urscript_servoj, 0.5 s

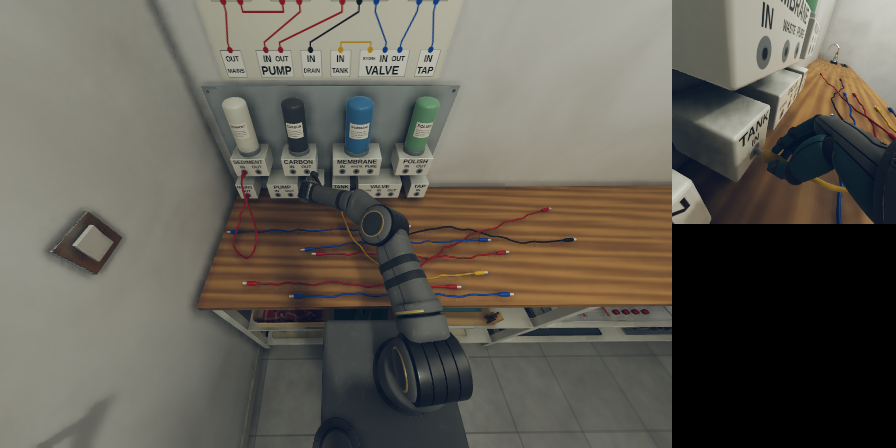R joints -6 74 44 55 86 -81 -19, 648 138 885, 54 0 -84, 0 -100 0, 9, tips 14 29 104, 20 50 106, 5 51 105. Torso joints 571. Base. Head 0 52. Camera 15 159 1536, 61 0 -79, 0 -100 0
servoj([-0.1132, 1.2869, 0.7686, 0.9666, 1.4932, -1.4111, -0.3319])
rq_move(227)
set_thumb([0.014, 0.029, 0.104])
set_index([0.020, 0.050, 0.106])
set_middle([0.005, 0.051, 0.105])
set_torso([0.571])
set_base([0.000, 0.000, 0.0000])
set_head([-0.0008, 0.9091])

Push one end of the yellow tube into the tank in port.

servoj([-0.1311, 1.3110, 0.7661, 0.9093, 1.4924, -1.4073, -0.3600])
rq_move(255)
set_thumb([0.016, 0.047, 0.097])
set_index([0.018, 0.040, 0.102])
set_middle([0.005, 0.043, 0.101])
set_base([0.000, 0.000, 0.0001])
